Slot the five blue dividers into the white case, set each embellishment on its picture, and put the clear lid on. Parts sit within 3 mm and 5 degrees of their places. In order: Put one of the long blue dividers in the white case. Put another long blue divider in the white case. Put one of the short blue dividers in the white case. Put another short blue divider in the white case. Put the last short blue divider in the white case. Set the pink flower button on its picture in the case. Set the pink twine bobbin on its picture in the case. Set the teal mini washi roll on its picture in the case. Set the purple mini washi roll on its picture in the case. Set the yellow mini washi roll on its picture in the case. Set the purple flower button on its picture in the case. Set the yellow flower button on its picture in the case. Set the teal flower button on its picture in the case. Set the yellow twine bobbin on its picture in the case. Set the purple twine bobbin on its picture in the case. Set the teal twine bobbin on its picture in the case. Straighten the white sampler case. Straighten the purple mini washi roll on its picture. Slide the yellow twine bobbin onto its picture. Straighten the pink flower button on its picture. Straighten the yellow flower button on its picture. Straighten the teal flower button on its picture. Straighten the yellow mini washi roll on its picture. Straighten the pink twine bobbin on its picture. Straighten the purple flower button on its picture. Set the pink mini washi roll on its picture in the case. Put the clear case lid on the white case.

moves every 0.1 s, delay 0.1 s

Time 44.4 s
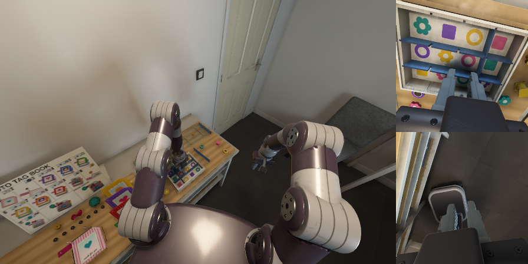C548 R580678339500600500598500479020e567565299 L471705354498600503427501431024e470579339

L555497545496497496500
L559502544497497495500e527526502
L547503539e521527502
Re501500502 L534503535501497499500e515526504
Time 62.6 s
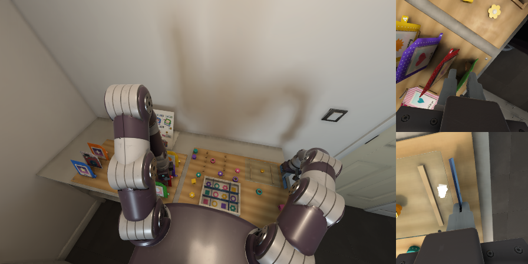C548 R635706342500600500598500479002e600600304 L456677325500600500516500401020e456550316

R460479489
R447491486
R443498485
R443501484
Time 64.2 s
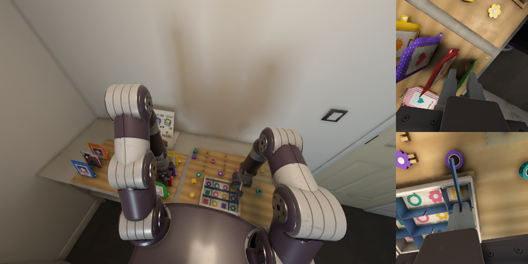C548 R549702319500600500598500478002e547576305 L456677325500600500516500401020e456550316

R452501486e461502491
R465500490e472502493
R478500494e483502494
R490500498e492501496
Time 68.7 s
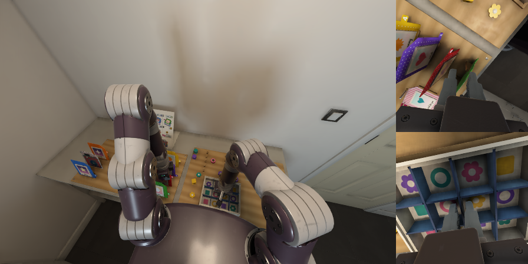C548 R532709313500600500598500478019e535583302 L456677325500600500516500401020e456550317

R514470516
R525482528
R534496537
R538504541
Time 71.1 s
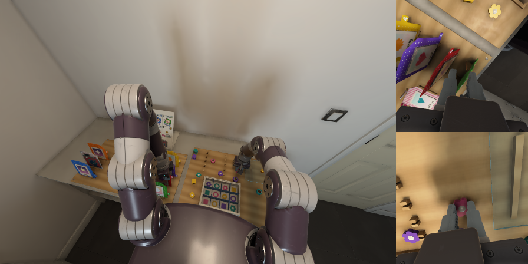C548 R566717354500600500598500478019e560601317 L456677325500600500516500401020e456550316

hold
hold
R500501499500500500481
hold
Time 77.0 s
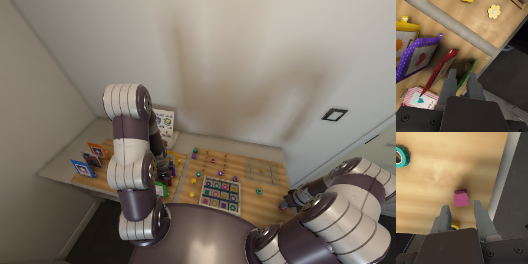C548 R617704297500600500600500507039e598582283 L456676326500600500516500401020e456549316

R499499499500500500500
hold
hold
hold
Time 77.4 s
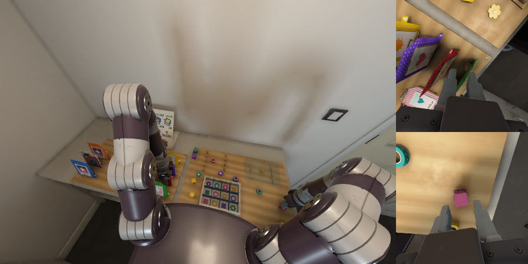C548 R617704297500600500600500507039e598582283 L456676326500600500516500401020e456549316

R499508500
R498516501
R498519501
R498517500
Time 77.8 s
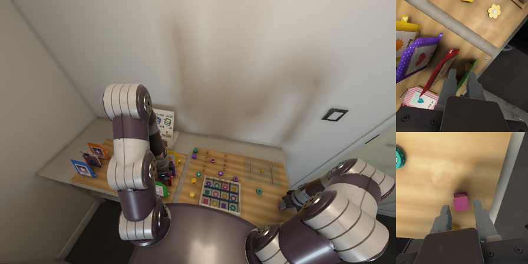C548 R617710297500600500600500507039e600586284 L456676326500600500516500401020e456549316

R499511499
R499505499
hold
hold
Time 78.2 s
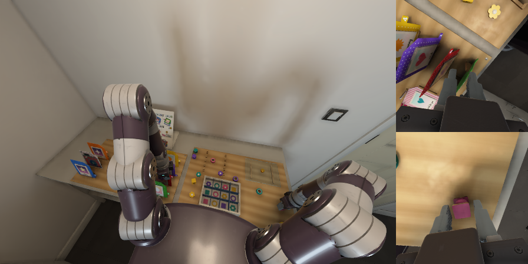C548 R617713297500600500600500507039e600589285 L456676326500600500516500401020e456549316

R499499500500500500461
hold
R500499499
hold
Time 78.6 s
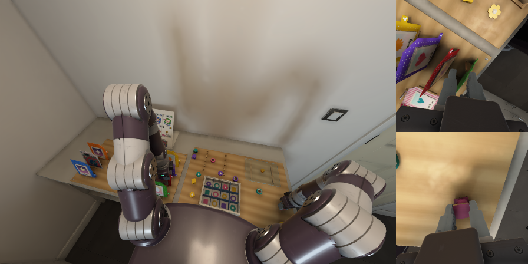C548 R617713297500600500600500507026e600589285 L456676326500600500516500401020e456549316

hold
hold
R499493499
R499484500
R499470500
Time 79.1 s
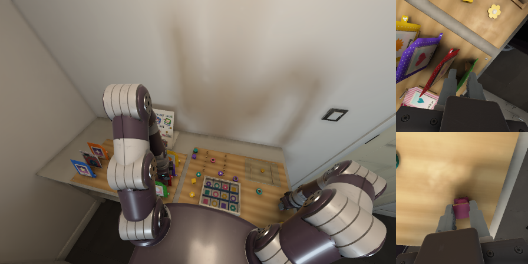C548 R617712297500600500600500507026e599587284 L456676326500600500516500401020e456549316

R495460500500501500500
R477466501500502500500
R458480502500503500500
R447492503500504501500
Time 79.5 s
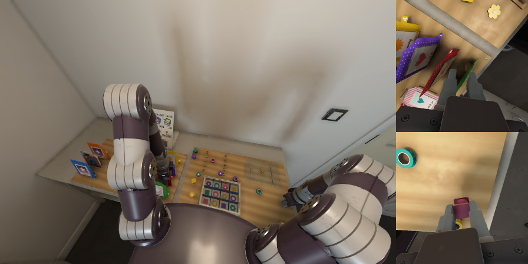C548 R611698298501600500600499505026e591575283 L456676326500600500516500401020e456549316

R443498504500505501500
R441501504500505501500
R440502504500504501500e461499510 Le500500501
R441502504501504501500e456502503
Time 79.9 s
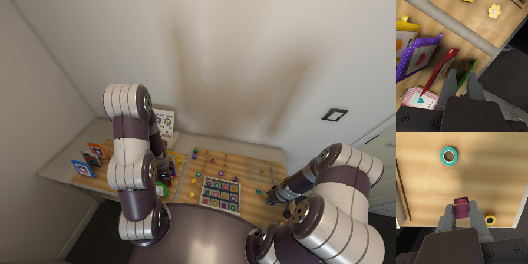C548 R591698299501600500600499499026e581572287 L456676326500600500516500401020e456549316

R440502504501504501500e454503500 Le500499503
R440502503500504501500e456502503
R440502504500504501500e454502503
R441502504500505500500e454504499
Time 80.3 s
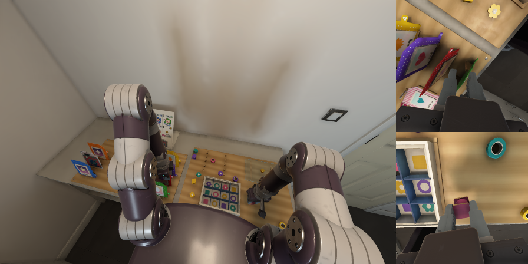C548 R564699301500600500600500492026e559573291 L456676326500600500516500401020e456550316

R441501504500505500500e454503494
R442500505500504500500e456504490 Le500499503
R441501503500504501500e458505494
R440502503500504501500e459505497
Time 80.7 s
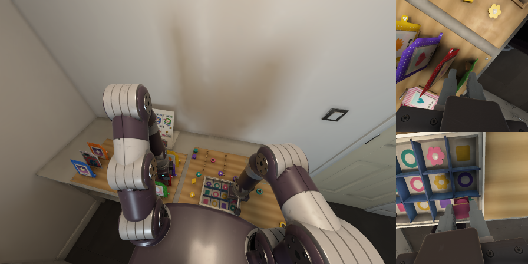C548 R540700303501600500599499486026e540575289 L456676326500600500516500401020e456550316

R441503502500504501500e462507496
R444501503500504501500e466507494 Le500499502
R450501502500504502500
R464501501500503502500
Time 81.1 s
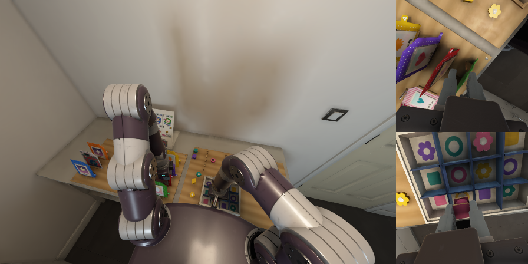C548 R517701305502600500598498480026e526577287 L456676326500600500516500401020e456550317

R478501500
R489500500
hold
hold
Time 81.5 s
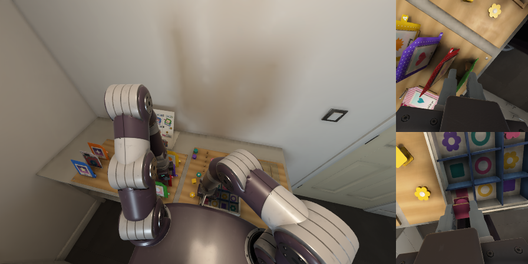C548 R509702305500600500598500478026e523579286 L456677326500600500516500401020e457550317

hold
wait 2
R501500499
R502500499
hold
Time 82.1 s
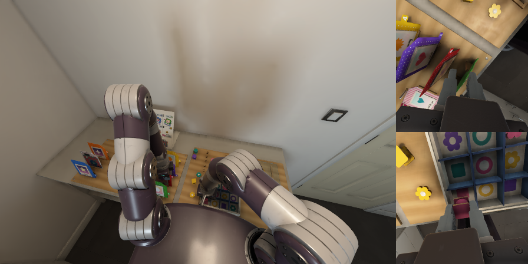C548 R509702305500600500598500478026e523579287 L456677326500600500516500401020e456550317

hold
hold
R501506499
R502513499
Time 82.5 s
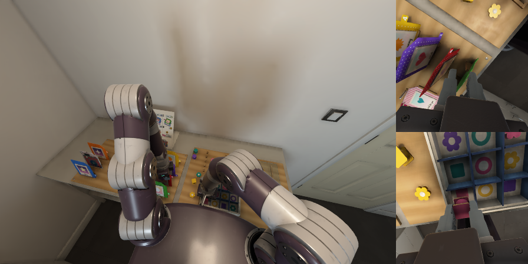C548 R509703305500600500598500478026e523579287 L456677326500600500516500401020e456550317

R502519499
R501521499
R501518499
R500513499
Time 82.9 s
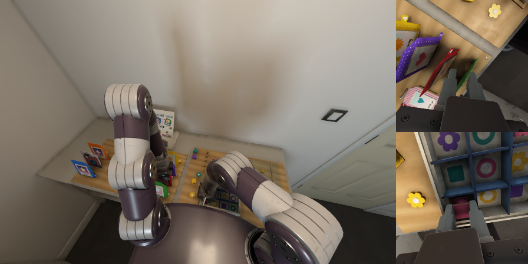C548 R510710305500600500598499478026e521585289 L456677326500600500516500401020e456550316

R500508499
hold
R501501499
hold
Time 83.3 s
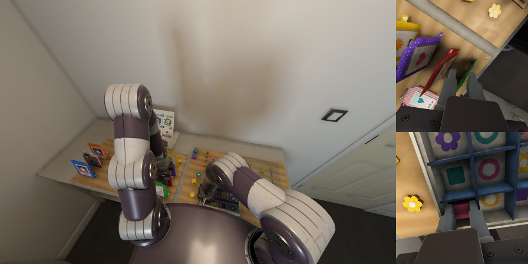C548 R510713305500600500598500478026e520588291 L456677326500600500516500401020e456550317

hold
R501501499500501500510
R501501499500500500503
R501495499
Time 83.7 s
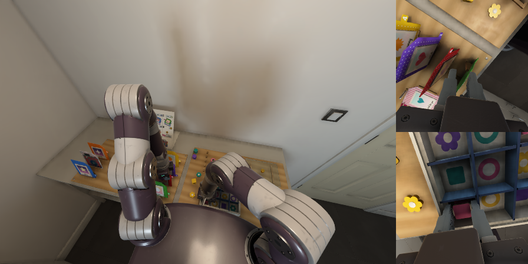C548 R510713305500600500597500478031e520588291 L456677326500600500516500401020e457550317

R501484499
R504474500499498501485
R510469501496494501500
R521474504494489501500
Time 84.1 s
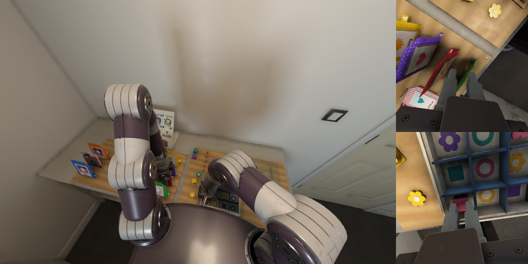C548 R511706305500600499598500480014e522583289 L456677326500600500516500401020e457550316

R533487507492486501500
R542498509490484500500
R546502510490483499500
R546502510490483498500
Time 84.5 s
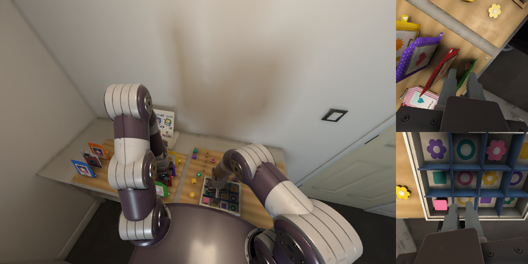C548 R526701309500599485600501504014e535580294 L456677326500600500516500401020e456550316

R546502510491483498500
R546502509491484498500
R547501510491483497500
R547501511491483496500
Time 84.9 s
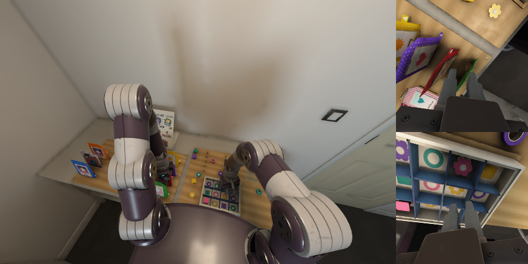C548 R543702313505596474597501524014e542582300 L456677326500600500516500401020e456550316

R547501511491483495500
R547501511491483495500
R547501511492483494500
R548501511492483494500
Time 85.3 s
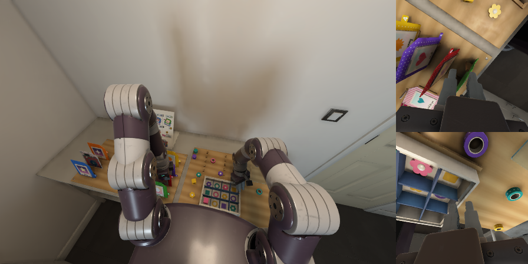C548 R564703319520591463587501549014e552589308 L456677325500600500516500401020e456550316

R548501511492483493500
R545501511493484493500e513512514
R542500511494485493500
R534500509495487494500
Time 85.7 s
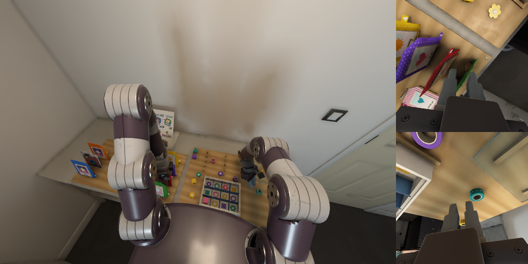C548 R583703324535585460574501567014e558594313 L456676325500600500516500401020e456550316

R523500506497491496500
R513500503499495497500e503502506
Re501499506
hold
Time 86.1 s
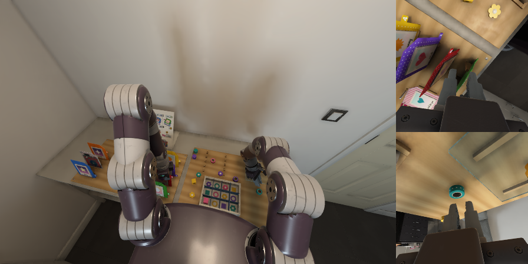C548 R589703326542582461568500573014e560596315 L456676325500600500516500401020e456550316

hold
hold
R504503496
R508508492
R514516486
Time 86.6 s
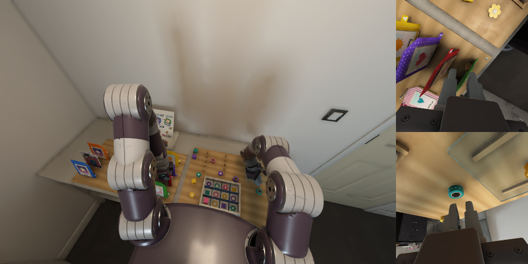C548 R590704325542582461568500573014e561597315 L456676325500600500516500401020e456550316

R518521483
R514519487
R507515493
R502509497
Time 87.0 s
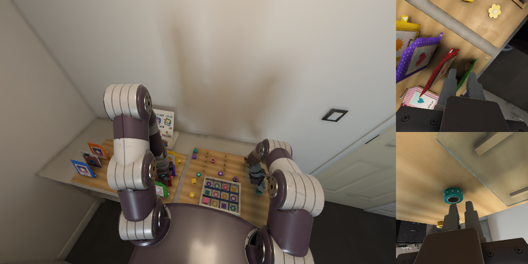C548 R596711320542582461568500573014e565601314 L456676325500600500516500401020e456550316

R500504498
hold
hold
R500499500500500500496
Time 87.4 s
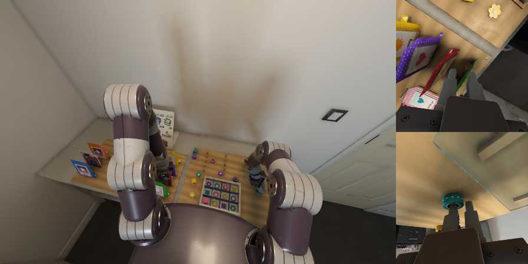C548 R596714319542582461568500573014e565604315 L456676325500600500516500401020e456550316

hold
R500499499500500500497
hold
R500500499500500500497
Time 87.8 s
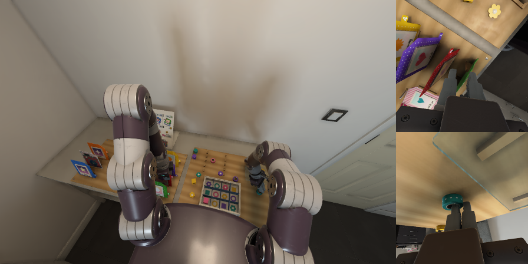C548 R596714319542582461568500573007e565604315 L456676325500600500516500401020e456550316

hold
hold
R500500499500500500505
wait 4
R500494499
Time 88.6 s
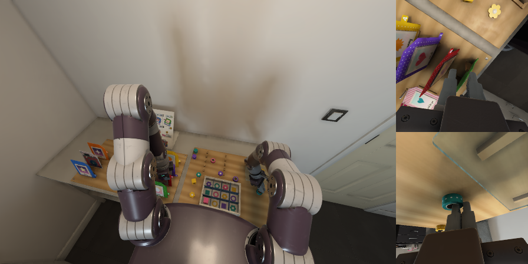C548 R596714320542582461568500573006e565604315 L456676325500600500516500401020e456550316

R500486499
R500472499501499500500
R497463499
R482466502502495498500
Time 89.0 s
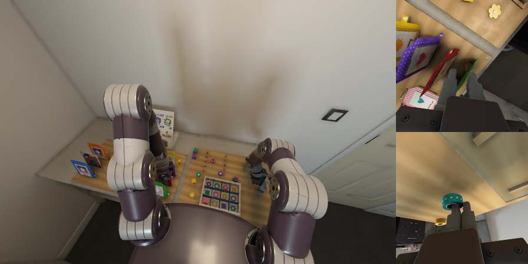C548 R596704320543582462567499574006e564594312 L456676325500600500516500401020e456550316

R466476504504491496500
R454488506506489495500
R449497507506489496500
R447501507506488496500
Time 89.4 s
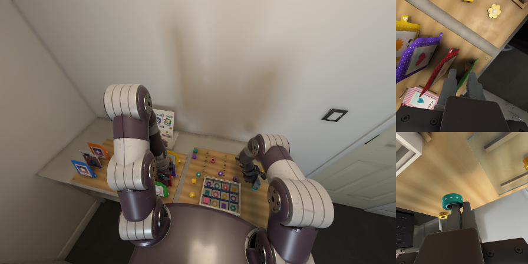C548 R579698322553581476555489583006e549587309 L456676325500600500516500401020e456550316

R448501506507488497500
R447502506507488497500
R447502506507488497500
R446501507507488497500
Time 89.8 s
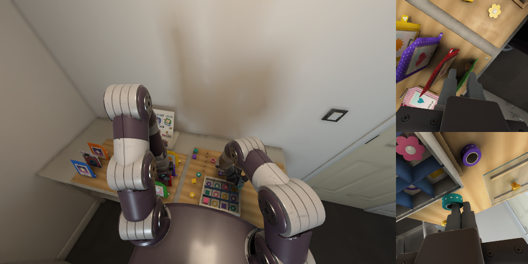C548 R557698325560579494539477589006e530588305 L456676325500600500516500401020e456550316

R447501507507489498500e463507484
R450502506507489499500e467509483 Le500500502
R456502505506490499500
R468501503504493499500
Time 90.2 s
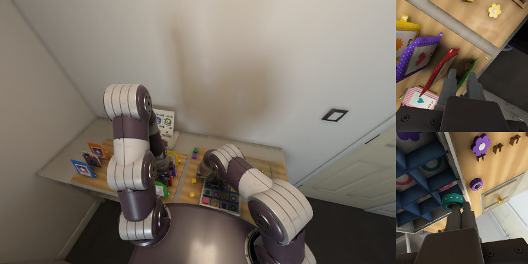C548 R537699329563577511524468592006e516592299 L456677325500600500516500401020e457550316

R480501501502497500500
R491500501501499501500
hold
hold
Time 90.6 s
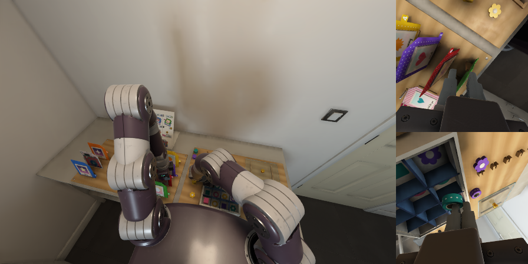C548 R531700329562577514521466592006e513593297 L456677325500600500516500401020e457550316

hold
R500505498
R500511498
R500517499
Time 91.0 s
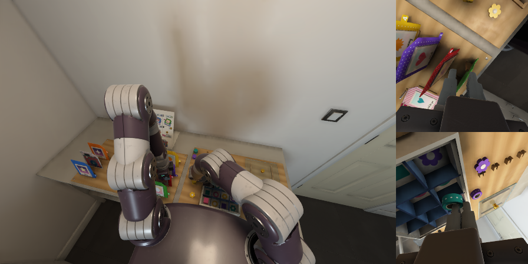C548 R531702329562577514521466592006e513595298 L456677326500600500516500401020e457550316

R500520499
R500519499
R501514500
R501508500
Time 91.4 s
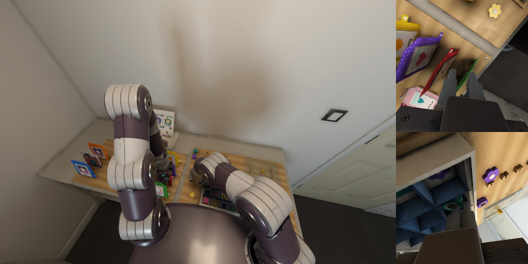C548 R531710329562577514521466592006e511602299 L456677325500600500516500401020e457550316

R501503500
R501501499
hold
hold
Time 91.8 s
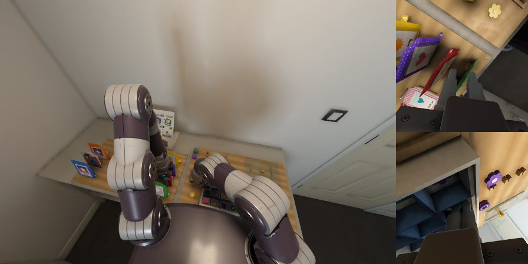C548 R531711329562577514521466592006e511603299 L456677325500600500516500401020e457550316

R500499499500500500510
R500499499500500500505
R501499499
hold
